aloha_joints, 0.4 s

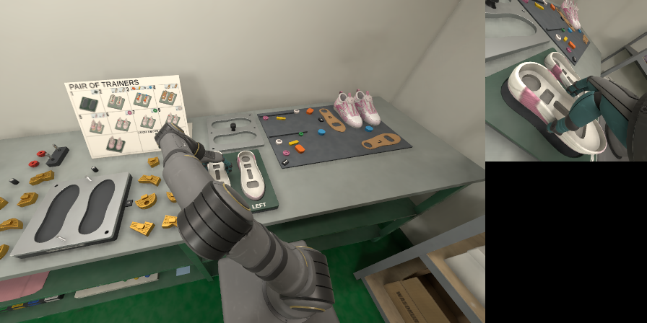R joints -73 36 -53 86 -6 85 114, 437 150 883, 0 0 -100, -1 -100 0, 63, tips 13 3 105, 18 77 106, 3 80 105. Torso joints 420. Base. Head -12 48. Camera 17 143 1390, 65 -14 -74, -21 -98 0
[-1.267, 0.637, -0.920, 1.508, -0.098, 1.485, 1.985, 0.79, 0.013, 0.003, 0.105, 0.018, 0.077, 0.106, 0.003, 0.080, 0.105, 0.420, 0.000, 0.000, 0.000, -0.209, 0.839]

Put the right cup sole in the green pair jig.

[-1.300, 0.649, -0.919, 1.569, -0.098, 1.405, 2.048, 0.60, 0.013, 0.007, 0.105, 0.018, 0.074, 0.106, 0.003, 0.078, 0.105, 0.420, 0.000, 0.000, 0.000, -0.209, 0.839]
